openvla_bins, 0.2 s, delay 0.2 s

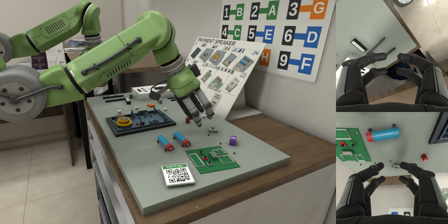R 87 8 631, 46 75 47, -32 -35 88, 34, tips 18 -25 147, 18 25 147, -18 25 147, -18 -25 147. L -269 -130 923, 5 85 53, -95 -13 29, 20, tips 18 18 131, 18 -18 131, -18 -18 130, -18 18 131. Base. Camera 1184, 1 -93 -36

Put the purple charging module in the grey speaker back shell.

153 133 118 128 170 140 69 128 128 128 128 128 128 128 128 128 128 128 128 128 128 128 128 128 128 40 128 128 128 128 128 128 128 128 128 128 128 128 128 128 128
